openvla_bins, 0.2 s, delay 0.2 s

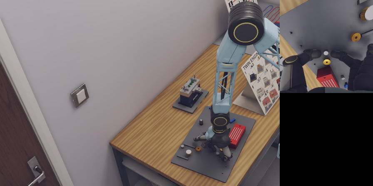R 371 291 1756, 11 72 69, -55 -53 64, 25, tips 0 -27 158, 30 124 157, 0 22 160, -30 125 157. Camera 1424, -14 -75 -65

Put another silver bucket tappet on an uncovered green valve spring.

128 128 128 128 128 128 21 128 129 128 128 128 128 128 126 128 128 128 128
